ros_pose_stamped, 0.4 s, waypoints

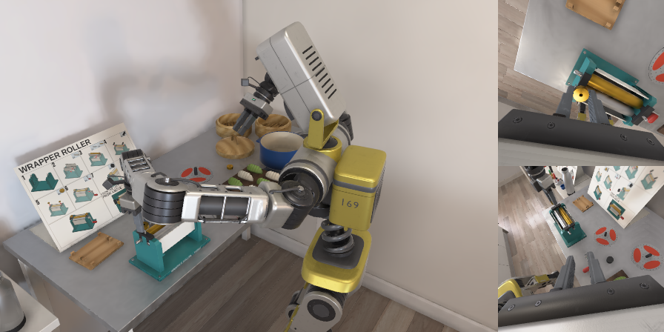R 360 -148 1179, 39 59 -71, 84 -55 -1, 24. L 480 246 1027, 0 0 -100, 5 -100 0, 27. Base. Camera -200 998 1794, 36 -78 -51, -91 -41 -1
right_pose: {position: {x: 0.3604, y: -0.1477, z: 1.1792}, orientation: {x: -0.813, y: -0.438, z: -0.337, w: 0.184}}
right_gripper: {position: 0.0242}
left_pose: {position: {x: 0.4802, y: 0.2464, z: 1.0272}, orientation: {x: -1.000, y: -0.026, z: 0.000, w: 0.001}}
left_gripper: {position: 0.0268}
base: {forward: 0.0000, left: 0.0000, turn_left: 0.000}

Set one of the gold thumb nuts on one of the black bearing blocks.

left_pose: {position: {x: 0.4806, y: 0.2457, z: 1.0205}, orientation: {x: -1.000, y: -0.026, z: 0.003, w: -0.001}}
left_gripper: {position: 0.0003}
